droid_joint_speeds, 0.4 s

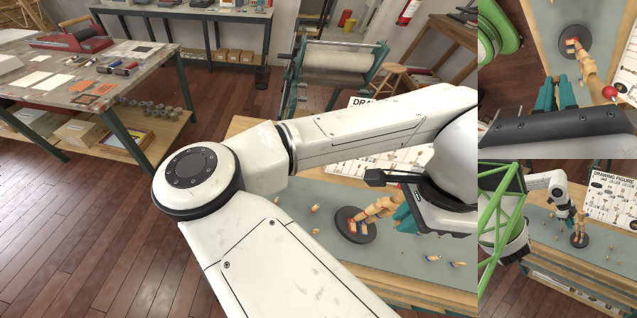R joints -46 79 87 128 -89 -86 22, 618 -146 1079, -6 -25 -97, 97 -24 0, 13. Torso joints 508. Base. Camera 517 194 1422, 62 -1 -79, -1 -100 0

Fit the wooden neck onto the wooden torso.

[0.31, 0.26, -0.35, -0.41, -0.35, -0.14, 0.05, 0.99, 0.002, 0.000, 0.000, 0.000]
